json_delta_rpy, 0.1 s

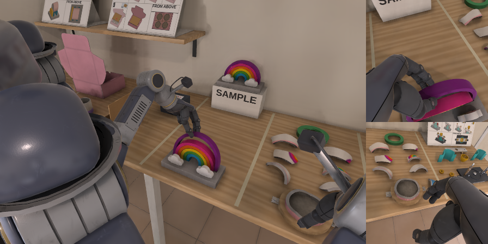R 443 -341 211, 6 37 -93, 99 -17 0, 58, tips 15 10 124, 23 83 125, 6 83 125, -10 40 66, -22 39 59. L 475 93 128, 5 -51 -86, -87 -44 21, 18, tips 14 -28 124, 23 -61 126, 7 -61 125, -10 -43 56, -22 -41 51. Base. Camera 101 -403 576, 46 70 -55, 83 -56 -1

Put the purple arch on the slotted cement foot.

{"left": {"position": {"x": -5.2, "y": -3.0, "z": -1.1}, "rotation": {"roll": 1.3, "pitch": -2.6, "yaw": -0.1}, "grip": 0.03}}
